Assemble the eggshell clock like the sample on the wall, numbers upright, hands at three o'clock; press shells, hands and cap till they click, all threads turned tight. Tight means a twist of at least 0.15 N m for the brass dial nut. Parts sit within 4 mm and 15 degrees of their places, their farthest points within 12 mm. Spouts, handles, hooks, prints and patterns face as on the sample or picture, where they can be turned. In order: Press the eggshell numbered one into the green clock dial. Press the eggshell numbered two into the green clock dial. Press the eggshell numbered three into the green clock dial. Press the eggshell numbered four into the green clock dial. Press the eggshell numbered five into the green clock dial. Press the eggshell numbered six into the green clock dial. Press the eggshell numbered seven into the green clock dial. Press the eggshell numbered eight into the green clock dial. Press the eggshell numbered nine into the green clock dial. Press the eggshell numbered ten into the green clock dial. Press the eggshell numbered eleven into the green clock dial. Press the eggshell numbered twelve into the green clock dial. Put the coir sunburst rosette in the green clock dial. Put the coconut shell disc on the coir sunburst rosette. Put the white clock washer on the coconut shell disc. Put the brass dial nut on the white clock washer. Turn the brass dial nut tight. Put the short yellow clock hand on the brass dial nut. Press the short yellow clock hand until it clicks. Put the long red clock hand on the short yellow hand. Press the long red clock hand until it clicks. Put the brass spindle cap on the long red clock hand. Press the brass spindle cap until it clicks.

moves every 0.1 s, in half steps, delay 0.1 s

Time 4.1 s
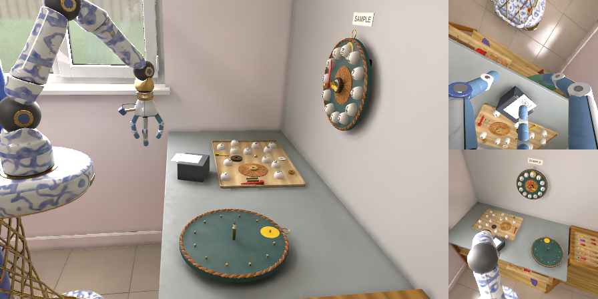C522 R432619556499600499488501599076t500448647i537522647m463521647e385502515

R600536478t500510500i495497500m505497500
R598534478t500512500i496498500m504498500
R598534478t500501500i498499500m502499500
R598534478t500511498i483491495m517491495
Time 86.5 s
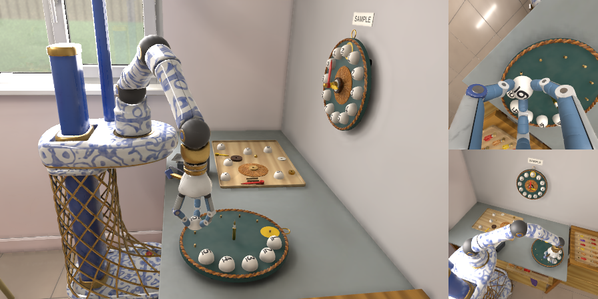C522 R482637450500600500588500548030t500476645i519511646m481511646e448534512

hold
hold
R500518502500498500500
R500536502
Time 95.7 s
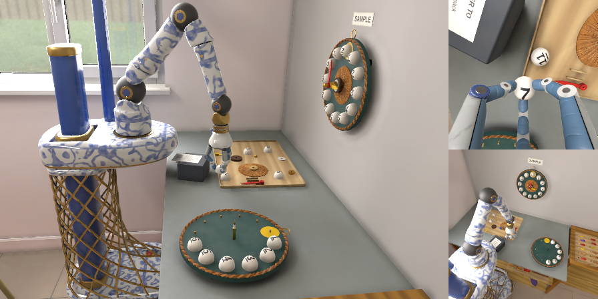C522 R497645549501600501596499474030t500479645i521513645m479512645e464510567

R481490394498550500500
R481490392500550500500
R479490393500548500500
R479490395498548500500
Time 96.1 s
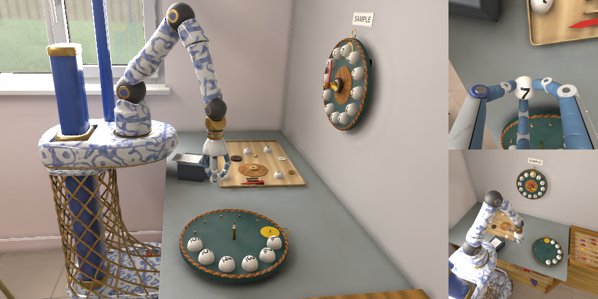C522 R494643529501600500582500443030t500479645i521513645m480512645e463511559

R481488394498548500500
R481488394500548500500
R479490393500550500500
R479490395500550500500
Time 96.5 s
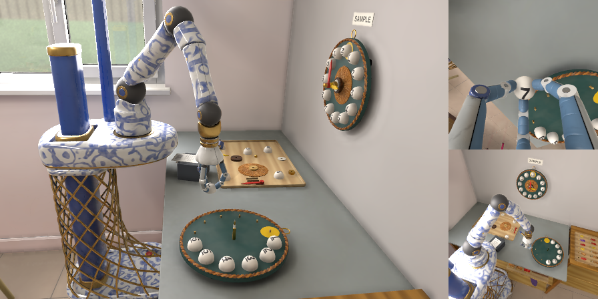C522 R489641505501600500556500417030t500479645i521513645m480512645e462513550

R481490394498548500500
R481490394498548500500
R479490397500548500500
R481490406500546500500
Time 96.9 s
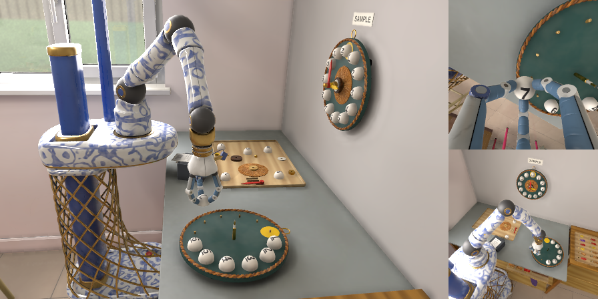C522 R484638479500600500516500401030t500479645i521513645m480512645e464522537

R484492420498542500500
R488494442498532500500
R495496464498524498500
R498498482498514498500
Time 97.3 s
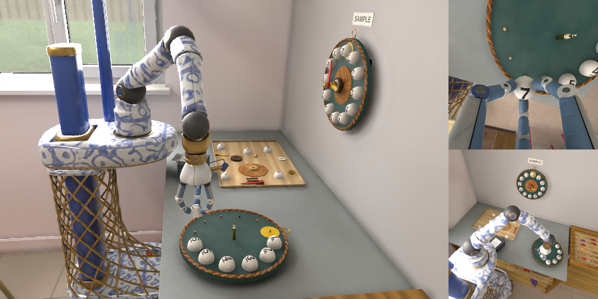C522 R481637465501600500490500400030t500479645i521513645m480512645e465528531

hold
hold
hold
hold
R498516502500498500500
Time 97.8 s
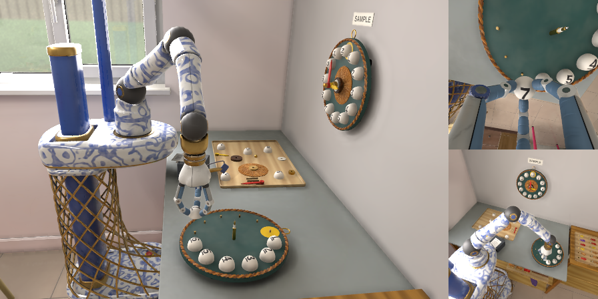C522 R481637465501600499488500401030t500479645i521513645m480512645e465528530

R496536504500496500500
R496550504500496500500
R498552504500496500500
R498544504500494500500
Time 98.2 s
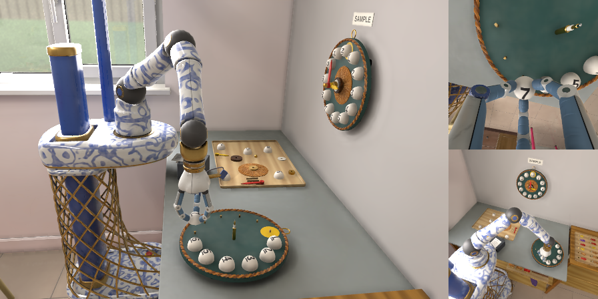C522 R480646466501600500491500400030t500479645i521513645m480512645e466532527

R498530502500494500500
R500520500
R500516500
R500516500
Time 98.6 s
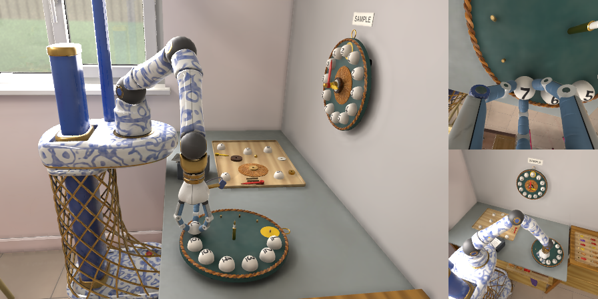C522 R480652466501600500494500400030t500479645i521513645m480512645e467536525

R500516500
R500516500
R500520500e508516498
R500526500
